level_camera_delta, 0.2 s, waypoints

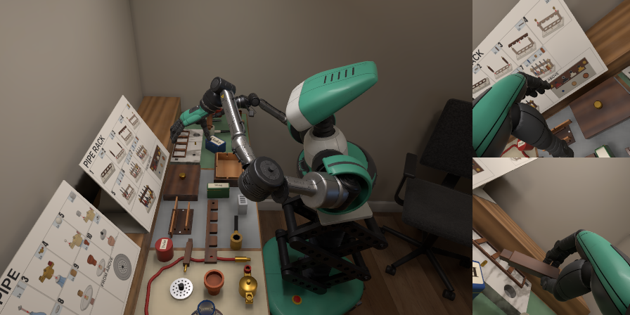R -88 731 1339, -70 71 -1, -69 -68 -24, 14, tips 14 31 124, 23 60 125, 6 61 125, -11 43 56, -22 42 51. L -126 596 923, 0 100 0, 100 0 2, 96, tips 15 12 123, 21 -106 124, 4 -106 125, -13 -107 122, -28 -104 102. Base. Camera 867, 3 59 81, 100 -5 0

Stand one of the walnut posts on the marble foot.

R480498500514497513486t503527490i498488495m499488495r500500500l501499500 L500500500 B500500500
